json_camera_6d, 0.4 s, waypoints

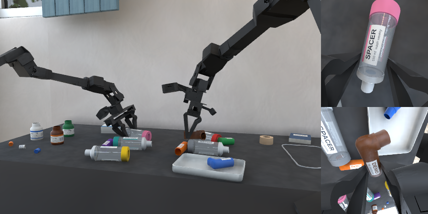R 81 82 791, -27 96 5, -13 2 -99, 22. L -118 112 1042, 40 90 17, -49 37 -79, 47. Camera 1060, 1 -99 -12
{"right": {"position": [0.081, 0.082, 0.791], "rotation": [0.955, 0.274, -0.116, -0.126, 0.020, -0.992], "gripper": 0.022}, "left": {"position": [-0.118, 0.112, 1.042], "rotation": [0.770, -0.237, -0.592, -0.493, 0.368, -0.789], "gripper": 0.047}}

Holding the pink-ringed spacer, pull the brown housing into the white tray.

{"right": {"position": [0.078, 0.108, 0.751], "rotation": [0.916, 0.307, 0.258, 0.258, 0.040, -0.965], "gripper": 0.012}, "left": {"position": [-0.117, 0.109, 1.044], "rotation": [0.770, -0.240, -0.591, -0.487, 0.378, -0.788], "gripper": 0.065}}
